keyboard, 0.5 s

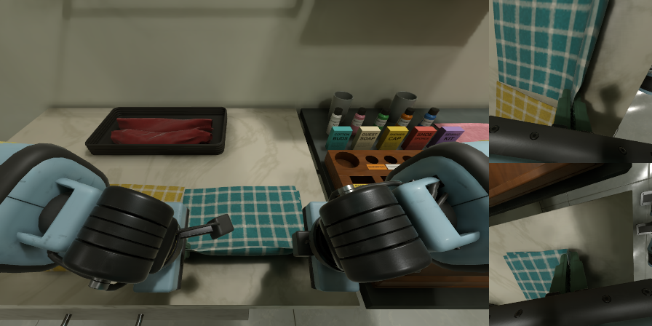R 117 382 159, 0 95 32, -1 32 -95, 3. L -112 383 158, 0 95 31, 0 31 -95, 3. Base. Head 0 45. Camera 1206, 0 71 71, 100 0 0

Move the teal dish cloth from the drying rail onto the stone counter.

R> r1 z8 L> z9
